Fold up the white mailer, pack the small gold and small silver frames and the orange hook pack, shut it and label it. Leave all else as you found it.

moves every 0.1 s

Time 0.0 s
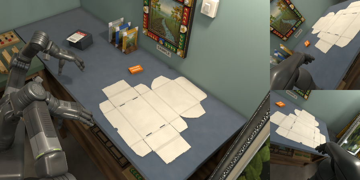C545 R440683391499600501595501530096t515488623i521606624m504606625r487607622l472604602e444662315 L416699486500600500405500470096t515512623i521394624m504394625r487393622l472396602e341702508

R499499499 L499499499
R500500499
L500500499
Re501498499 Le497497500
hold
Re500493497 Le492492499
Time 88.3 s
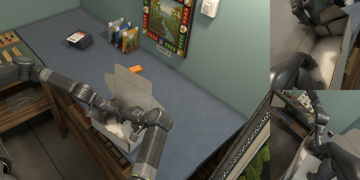C545 R491701401480596519432472568050t516515624i521579625m504581625r488578621l472585609e490677308 L470728429501600500401501483044t514483624i521425625m504424625r487423622l473422609e374670458

R531482497513488515500t499495500m500502500
R537485483511494512500t499494500
R540488472508500509500t499496500 Lt501495501i500498501
R539491466505506506500t500499500 Lm500500501
R537497464502512504500t500501500e505497468
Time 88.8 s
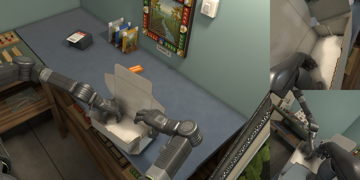C545 R508695391465587533436452560060t515508624i521584625m504583625r488584621l473586609e492674310 L470728429500600499401500483044t515484624i521426625m504424625r487423622l473422609e374670457

R536503464501514502500
R536508464500514500500 Lt501494500i500496500
R531510470500511500500t500501500
R519507483499506500500
Lt502493500
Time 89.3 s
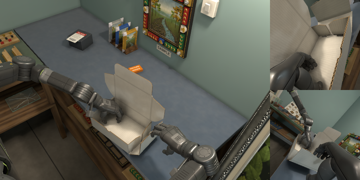C545 R521698377470587539448451570059t515509624i521584625m504583625r488584621l473586609e492674297 L470728428500600500401500483045t514484625i521423625m504424625r487423622l473422609e374670457

Lm500499500
R500500502
hold
Lt502492500m501500500
Li499500500
R502501502
hold
Lt503492499i500501500
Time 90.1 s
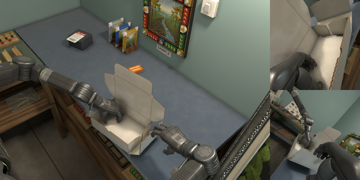C545 R521698378470587539447451570059t515510624i521584625m504583625r488584621l473586609e493673298 L470728428500600500401500483045t514483625i520423625m505424625r487423622l473422609e374670457

hold
Li500501501m499500500
Rt500501500i500499500 Li500501501
R499510503499500499500m500499500l500499500 Lt503491500i500502501
R497525505498501498500 Lt503490499
R489529512498499498500
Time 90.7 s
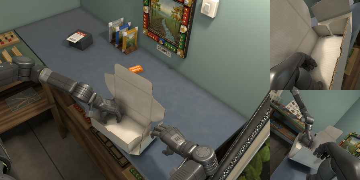C545 R521702378471588538447452570058t515510624i521583625m504583625r488584621l473585609e492675298 L470728428501600500401501483045t514484624i521424626m504424625r487423622l473422609e374670457

R480519521498497499500
R473504529499492499500 Lt504489499i501502499
R470495534499488499500
R471493533498487498500e502493529
R473495530496489496500
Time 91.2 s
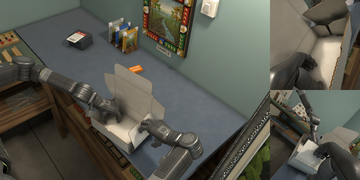C545 R509705390469589532437455564057t515510624i521582625m504582625r488584621l473585609e490677307 L470728429501600500401501483045t515483624i522423625m504424625r487423622l473422609e374670457

R475498527494492494500 Lt503489499
R475500526494493493500i500501500 Li499503500
R478507523493495492500 Lt503488500
R482517519493497491500i500502500
R489527512492499490500
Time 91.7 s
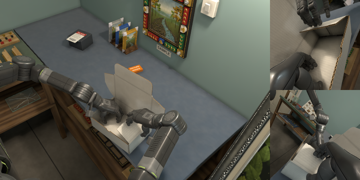C545 R498706400476595520427468560057t515510624i521582625m504582625r488584621l473585609e490675316 L470728429500600500401500483044t515483624i521424625m504424625r487423622l473422609e374670457

R494533507492500490500
R498527502494500493500i500500501m500501501 Lt503489499
R500516501t500501500i500499500
R501505501499500499500m500501501 Li500501500
Rt500502500m500501500
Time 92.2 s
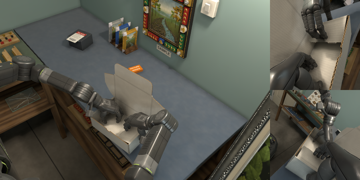C545 R496717402486598511423482562058t515510624i521583625m504583625r488584621l473585609e488677318 L469728429500600500401500483043t515482625i521425625m504424625r487423622l473422609e374670457

Lt503489498
R501501501t500501500i500497500r500497500l500497500
R502505500499497499500i500495500r500495500l500495500
R503509498499495499500i500499500r500495500l500495500 L498515500i501500500
R504513498498493498500t500509500i500497500m500498500r500496500 Li501500500
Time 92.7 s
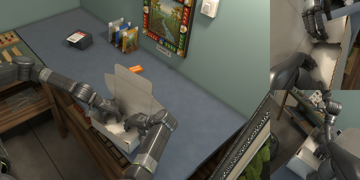C545 R496718402487599510421484560058t515510624i521581625m504584625r488580621l473581609e488676319 L469728429501600500401500483043t515482624i521425625m504424625r487423622l473422609e374670457

R505513497498494498500 Li500500501
R504512498498496497500i500496500m500497500r500498500l500499500 Li499500500
R503511498498498497500t500505500i500494500m500497500r500497500l500497500
R502510499498500497500t500504500i500494500m500496500r500497500 Lt502490499i500499500
R502509499497500497500t500504500i500494500m500496500r500496500l500496500 Lt501493500
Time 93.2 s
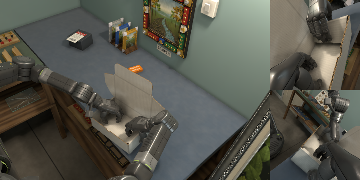C545 R498723401491599506418489555045t515519624i520577625m504580625r488575622l473577609e488676322 L470728429501600500401501483037t517477623i521426625m504425625r487423622l473422609e374670457

R502508499497500496500t500505499m500496500r500496500l500496500 Lt501496501i500498501
R503507499497500496500t500506499i500496500m500496500r500496500l500496500 Lt500498501m501499501
R504507499498500496500t500506499i500495500r500497500l500497500 Lt499501501i501497501
R503507499498500497500t500506499i500494499m500497499r500497500l499497500 Lt499504501
R503505499498500496500t500506499i500493499m500497499r500497500 Lt499505502i501496501
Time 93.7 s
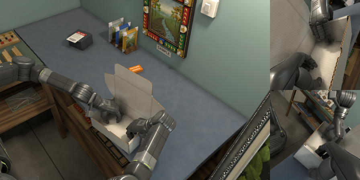C545 R499726400497600502417496556033t515525623i520572625m504574625r488570621l473572609e488676322 L470728429502600500401502483033t517473623i521427625m504425625r487423622l473422609e374670457

R502504499497500496500t500506499i500493499m500496499l500497500 Lt498507502i501495501
R502503499497500496500t501507499r500498500 Lt497509502
R502503499497500496500t501507499i500493499m500497500r500498500l500498500 Lt497510501i500495500
Rt501508499i500491499m500497500r500498500l500498500 Lt497512501i500495500
R503503499t501510498i500490498m500497500 Lt497513501i500495500
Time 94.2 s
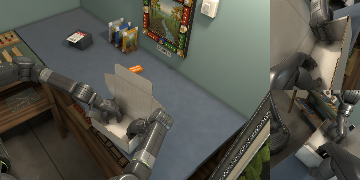C545 R499727400502600499417502556027t515528623i520571625m504570624r488567622l473569609e488676322 L470728429502600499401502483035t517474624i521425626m504425625r487423622l473422609e374670457

R503503498t501511497i500489498m500497499 Lt497514502
R504503498t501511497m500497499r500498499 Lt496516502m499498501
R504503498501500502500t501512496i500488497m500496499r500497499 Lt496517502
R504502498502500504500t501512496i500488497 Lt496518501i500499500
R504502497503500505500t501513496i500487497m500496499 Lt496519501i500503500
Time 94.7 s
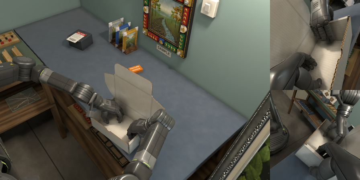C545 R500727399499600500417500556024t516530623i521570625m504569624r488566621l473568609e488676322 L471728428502600499401501483039t516476624i521420626m504425625r487423622l473422609e374670457

R504502497503501504500t501513496i500486497 Lt496520501
Rt501514496m500495499 Lt496521501i500503500m500497501
Ri499484496m500495498r500497499 Lt496522500i500503499m500497500
R502501498500500500500t501515496m500494498 Lt496522500
Rt501515495i499483495r500496499 Lt496523500m500497500
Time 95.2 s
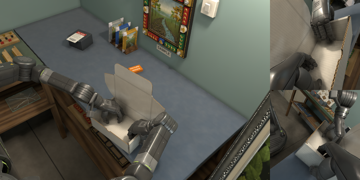C545 R500727399496600503417494556023t516532623i521570625m504569624r487566621l473568609e488676321 L471728428502600499401502483038t515478623i521425625m504424625r487423622l473422609e374670457

Rt501519494i499481495m500491498l500499500 Lt496524500i500499500
Rt501519493i500480494l500497500 Lm501498501
R502501499499500499500t502520492i500480494m501491497r501496499 Lt496524501
R501501500498500497500t502521492i500481494m501492497r501496499l500497500 Lt497521500
R500501500496500495500t503521492i499482494r500498500l500498500 Lt498516500
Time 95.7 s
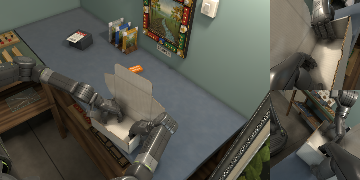C545 R501727399497600502417496556013t515536622i521564624m505563623r488562620l473565609e488676321 L471728428501600499401501483051t514489625i521424625m504423626r487423622l473422609e375670457

R500501500496500493500t503521492i499482494m500494498l500498500 Lt499512499
R500501501496500494500t503522491i499482494m500494498r500499500l500498500e503495499 Lt499506500
Rt503522490i499483494m500494498r500498500l500498500 Lt500501501m500500501
Rt504523490i499484494m500496499l500497500 Lt501497501
Rt504524489i499483493m500496499r500498500 Lt501493501m499501501
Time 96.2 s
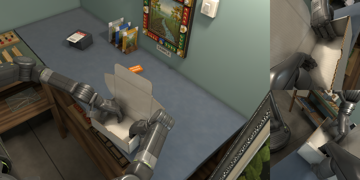C545 R501727398504600497417505556004t515539621i521559624m505558622r488559620l473561609e489675321 L471728428501600500401501483060t512498625i521424625m505422625r487423622l473422609e374670457

Rt504525488i499482493m500495499r500498500 Lt502490500
Rt504527487i498480492m500494498r500498499l500498500 Lt502487500m499502501
Rt504528486m500493498r500498499 Lt503484500m500503501
Rr500498500l500498500 Lt504482500
R500503500504500507500t503523490i498484494m500495498r500500501 Lt504480499m500505500
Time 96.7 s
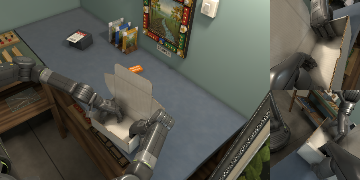C545 R501727398504600497417505556003t515539622i522558624m504557623r488557620l473558609e489675321 L470728428501600500401501484059t512496624i521424625m504420625r487423622l473422609e374670457

R502507499510500515500t503518493i498487495m500496498 Lt505478498m499506500
R503510498514500522500t502514495i499489496m500497499 Lt505477498m499506500
R504513498515499523500t502511497i500490497m500498499 Lt504479498m500505500
R503514499511499518500t502509498 Lt504482498
R501515500t502508498i499491497l500499500 Lt503485499m500504501
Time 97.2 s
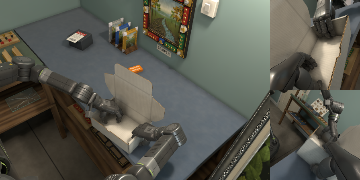C545 R501728398476596516420471553005t516537623i521558625m504557623r488557621l473558609e486677325 L469728428501600500401501483040t516479623i521424625m504425625r487423622l473422609e374670457

R501516499502500504500t501512496i499493498m500500501l500499500
R501518498i500494498 Lt501494500i499501501
R501519498t500511496 Lt501498500
R501519498501501505500 Lt500502501m500502501
Rt500510497 Lt500504501
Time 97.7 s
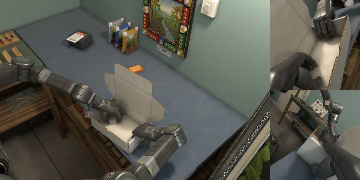C545 R502728399477596517420471553005t517538622i521558624m504557624r488557621l473558609e486676326 L470728428503600500401503484031t517471623i521425626m503426626r487423622l473422609e374671457

Ri499494499 Lt499506501
Lt499508501i500499499m501500500
Rt499509498 Lt499510502
Lt498512502m501499500
R501517498 L497508500t498516502i500497500m500497500r500498500l500498500
R500513498499501504500 L495491497t497525502i500492501m500490501r500493500l500493500
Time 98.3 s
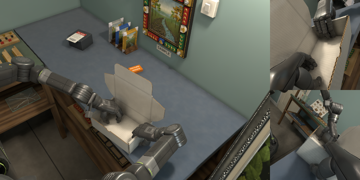C545 R502728399477596517420471553006t517537622i521559625m504557624r488557621l473558609e486677325 L470728428502600500401502483033t517472623i521424625m504426625r487423622l473421609e374671457

R500509498498501502500 L493471495t497532501i500488501m500484501r500490500l500490500
R499505499498501501500 L493448493t498528499i500492500m500488500l500492500e498475511
R496501500498500500500m500500499 L486437492t499510499m500496500e495469514
R496497501498500498500 L472440494t501494500
R495495501498502498500 L455451496t501489501m500502500
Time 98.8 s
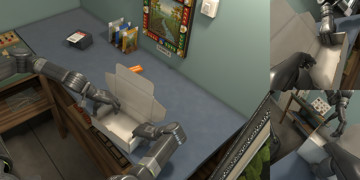C545 R502729398480597513420476554005t517539622i520559625m504559624r488558621l473558609e487677323 L464707426501600500401501483075t514502624i521413625m504412626r487413622l472411609e371661462

R493495502499509499500m500499500 L442462500
R492496502500515500500t500509497m500498500 L437471506501501501500t500496500
R492498502501518500500 L440478520504503501500
R492498502501518500500e498510474 L446483534507506500500
R491499503501517500500 L454488547509508500500
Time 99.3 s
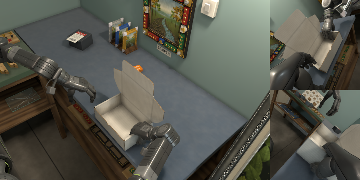C545 R499728400485598515433478571005t517539622i520559626m504559624r488558621l473558609e486682312 L437694432501600505401502487066t515493624i521413625m504413626r487413622l472411609e344651467

R491499505501517500500 L459491554510509500500
R490500506501518501500 L462493557511510500500
R491499507501518501500 L467493550510509500500
R490499508501518500500 L480495529
R490499509501517500500 L492497510
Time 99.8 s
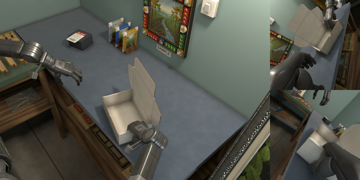C545 R495727403489598519453478586005t517539622i520559626m504559624r488558621l473558609e484686304 L422690455503598519400503500066t515493624i521413625m504413626r487413622l472411609e319643463

R490500509501517500500
R490499511501517500500
R489499512501518500500
R490498511501515500500
R494499506501509500500
